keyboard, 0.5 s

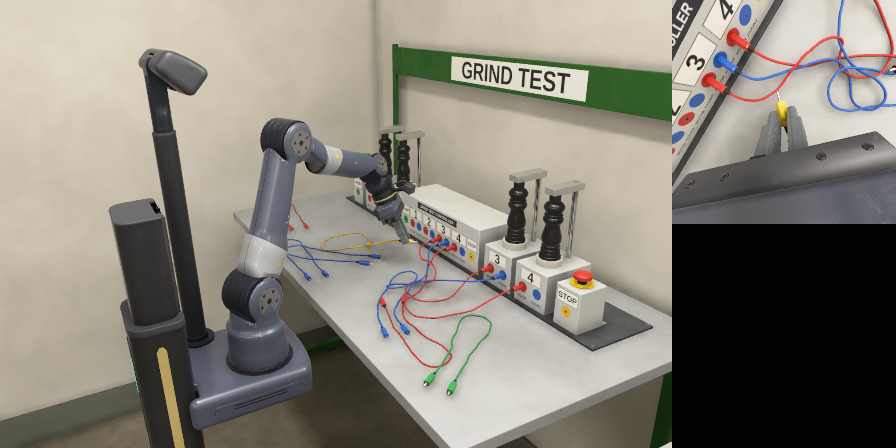R 165 641 1490, 40 91 -12, -27 -1 -96, 11. Base. Camera 1581, -2 37 93, 100 5 0

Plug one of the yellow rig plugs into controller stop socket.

> d88 f4 s78 i1 q32 x11
